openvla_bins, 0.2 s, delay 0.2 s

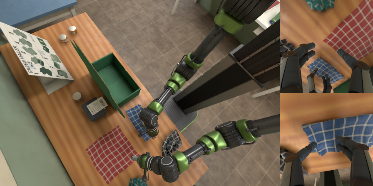R 50 242 864, -14 28 95, -52 -84 17, 50, tips 0 -34 145, 12 32 147, -12 33 146. L 9 375 737, -19 37 91, -96 -27 -9, 59, tips 0 39 146, 12 -37 147, -12 -37 147. Base. Camera 934, 12 -32 -94

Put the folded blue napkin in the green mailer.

129 129 128 128 128 128 102 128 128 128 128 128 128 128 128 128 128 128 128 128 128 128 121 128 128 128 128 128 128 128 128 128 128 128 128
